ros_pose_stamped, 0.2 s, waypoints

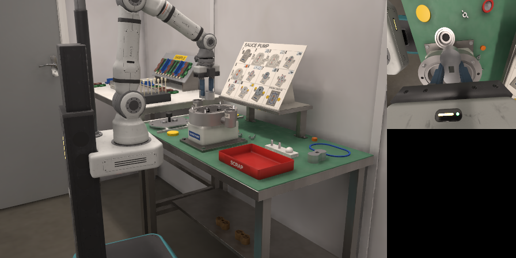R 423 30 214, 0 1 -100, 99 15 0, 32. Base. Camera -307 -1525 529, 38 89 -27, 92 -40 -2
pose: {position: {x: 0.4228, y: 0.0299, z: 0.2140}, orientation: {x: -0.653, y: -0.757, z: -0.004, w: 0.002}}
gripper: {position: 0.0323}
base: {forward: 0.0000, left: 0.0000, turn_left: 0.000}

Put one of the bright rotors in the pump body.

pose: {position: {x: 0.3989, y: -0.0219, z: 0.2082}, orientation: {x: -0.654, y: -0.756, z: -0.001, w: -0.002}}
gripper: {position: 0.0240}
base: {forward: 0.0002, left: 0.0000, turn_left: 0.000}
